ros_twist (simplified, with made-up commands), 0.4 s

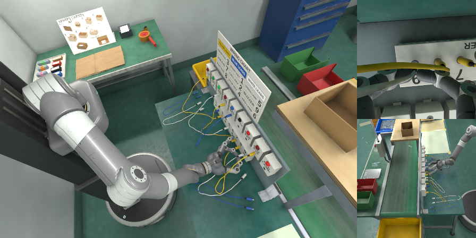R 632 -355 838, 97 -12 -19, 14 98 12, 4, tips 0 -17 160, 30 97 175, 0 10 161, -30 95 176. Base. Camera 287 -576 1781, 17 53 -83, 87 -48 -13

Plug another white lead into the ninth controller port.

twist: {linear: {x: 0.021, y: -0.004, z: 0.001}, angular: {x: 0.00, y: 0.00, z: 0.00}}
gripper: {position: 0.000}
thumb: {thumb_x: 0.000, thumb_y: 0.000, thumb_z: 0.000}
index: {index_x: 0.000, index_y: 0.000, index_z: 0.000}
middle: {middle_x: 0.000, middle_y: 0.000, middle_z: 0.000}
ring: {ring_x: 0.000, ring_y: 0.000, ring_z: 0.000}
cmd_vel: {linear: {x: 0.000, y: 0.000}, angular: {z: 0.000}}
